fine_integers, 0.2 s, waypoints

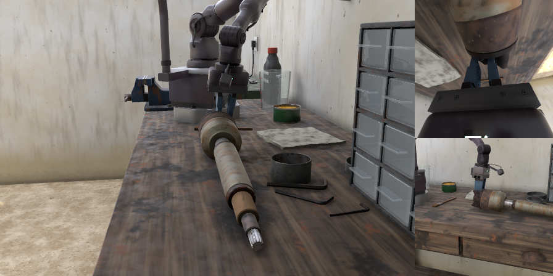R 223 -355 979, -14 2 -99, -86 -50 11, 17. Camera 625 -1290 1169, -42 87 -25, 90 43 -2
22350,-35462,97938,26705,-15473,-1989,1685

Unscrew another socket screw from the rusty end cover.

22328,-35493,97945,27567,-15890,-1190,1685
